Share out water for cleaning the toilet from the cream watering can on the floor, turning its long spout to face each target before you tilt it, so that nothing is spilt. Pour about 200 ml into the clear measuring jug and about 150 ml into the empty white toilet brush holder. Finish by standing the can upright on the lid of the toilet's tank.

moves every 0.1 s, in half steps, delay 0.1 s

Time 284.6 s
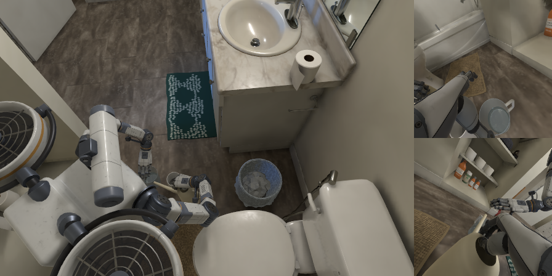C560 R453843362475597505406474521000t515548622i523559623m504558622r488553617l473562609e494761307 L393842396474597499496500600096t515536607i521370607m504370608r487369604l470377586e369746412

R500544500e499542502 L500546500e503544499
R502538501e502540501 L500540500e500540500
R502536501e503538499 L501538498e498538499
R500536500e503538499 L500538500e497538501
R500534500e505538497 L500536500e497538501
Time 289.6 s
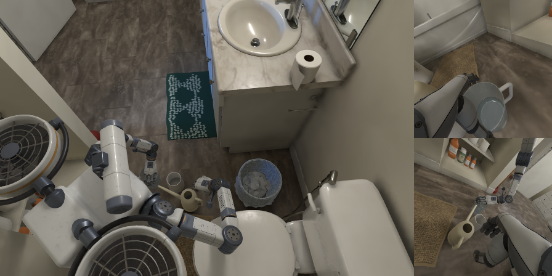C560 R490817349500600500411500545044t514518624i521576625m504577625r487577621l473579610e516745280 L393876396474597499496500600096t514527614i521378614m504378615r487377611l472383593e379775404

R575454473498506499500 L500502500
R558464479498506499500
R536478487
R519490494
hold
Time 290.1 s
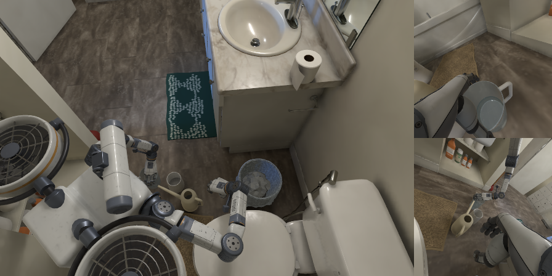C560 R506807343500600500413500549044t514518624i521576625m504577625r487577621l473579610e515738273 L393877396474597499496500600096t514527614i521378614m504378615r487377611l472383593e380775404

hold
hold
Lt501495503i500506504m500505503r500504504l500506505
Lm500505504
Lt500495503i500506504r500505504
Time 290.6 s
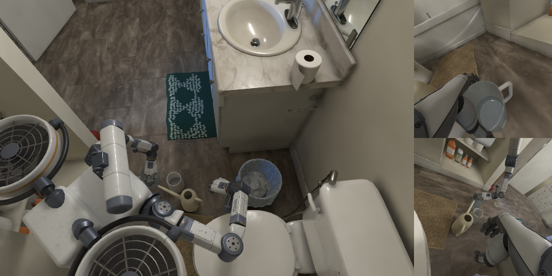C560 R508806342500600500413500549044t514518624i521576625m504577625r487577621l473579610e515738273 L393877397474597499496500600096t515527614i521379615m504379615r487378612l472385594e380775404

Li500506504m500504504r500507504l500509506
Lt500499501i500501500m500505503r500507504l500508505
Lt500499501m500506503r500506503
Lt500497502m500506503r500505503l500499500
Lt500496502m500501500r500505503
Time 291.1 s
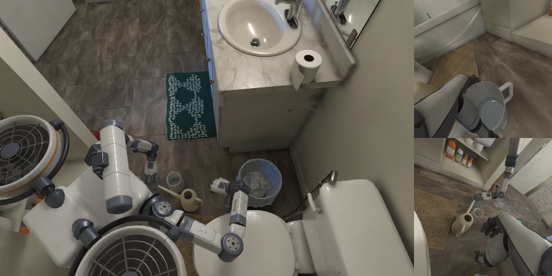C560 R508806342500600500413500549044t514518624i521576625m504577625r487577621l473579610e515738273 L393877396474597499496500600096t515522618i521385619m504385621r488387618l472398603e380775404

Lt500496502i500498499r500504503
Lt500495503m500500499r500501500l500498499
Lt500497502m500501500r500500499l500497498
Lt500486504i500506503m500506502l500497498
Lt500469504i500515505m500511502r500505501
